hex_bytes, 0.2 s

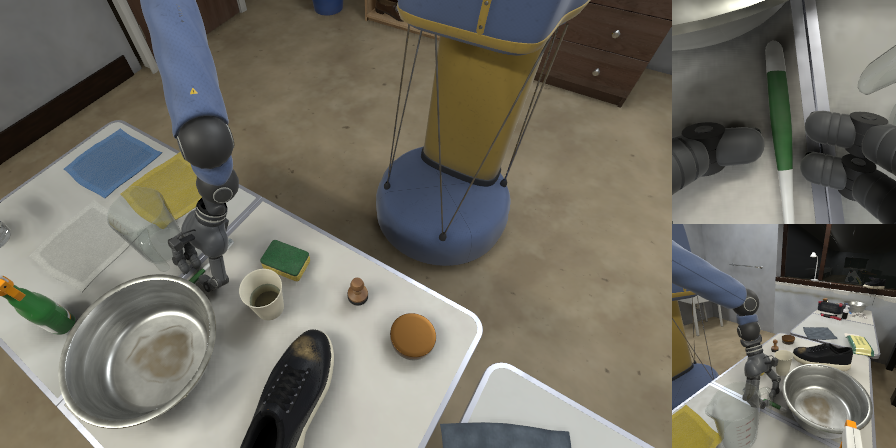R -366 789 431, -41 88 -26, -71 -13 69, 25, tips 0 -24 158, 15 23 160, -15 22 160. Camera 799, -5 82 58, 100 7 0

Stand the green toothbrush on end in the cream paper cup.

7FF7F38047FE7F97FBE628008378118007BE80E8007C980C
